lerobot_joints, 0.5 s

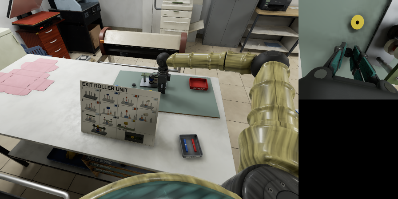R joints 92 59 73 93 90 74 -23, 770 -418 53, 0 0 -100, 85 -53 0, 22. Torso joints 812. Base. Head -24 46. Camera 124 -35 722, 64 -28 -72, -41 -91 0
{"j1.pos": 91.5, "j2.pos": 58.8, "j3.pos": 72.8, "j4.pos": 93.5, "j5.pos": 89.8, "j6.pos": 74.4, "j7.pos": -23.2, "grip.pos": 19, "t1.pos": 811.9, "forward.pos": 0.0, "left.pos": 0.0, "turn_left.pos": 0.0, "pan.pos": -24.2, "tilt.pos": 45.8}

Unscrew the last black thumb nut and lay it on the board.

{"j1.pos": 90.5, "j2.pos": 58.4, "j3.pos": 72.2, "j4.pos": 92.9, "j5.pos": 89.5, "j6.pos": 72.8, "j7.pos": -23.2, "grip.pos": 0, "t1.pos": 811.8, "forward.pos": 0.0, "left.pos": 0.0, "turn_left.pos": 0.0, "pan.pos": -24.1, "tilt.pos": 45.7}
